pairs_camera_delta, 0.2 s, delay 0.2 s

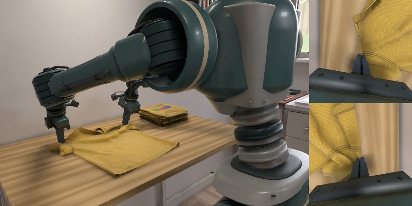R -143 94 1185, -24 91 35, -65 -42 63, 2. L -379 148 984, -6 88 47, 65 39 -65, 3. Base. Camera 1186, -2 -97 -23

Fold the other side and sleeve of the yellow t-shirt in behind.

R: position x=+0 y=+1 z=+0 grip=+22 | L: position x=+0 y=+0 z=+1 rotation rx=+0.1 ry=-0.1 rz=+0.4 grip=+21
